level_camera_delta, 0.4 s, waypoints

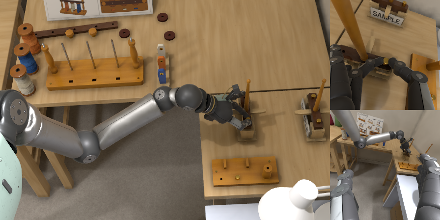R -193 1201 324, 8 20 98, 95 -30 -2, 126, tips 0 -75 145, 23 74 147, 0 74 147, -23 74 147. L 146 1399 874, 74 67 8, 21 -11 -97, 8, tips 0 16 145, 23 -88 141, 0 -10 146, -23 -78 145. Camera 1492, -7 83 55, 100 8 0

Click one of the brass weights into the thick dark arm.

R500500500500500500500 L499507500500500500492t500490496i500499500m500515493r500500500
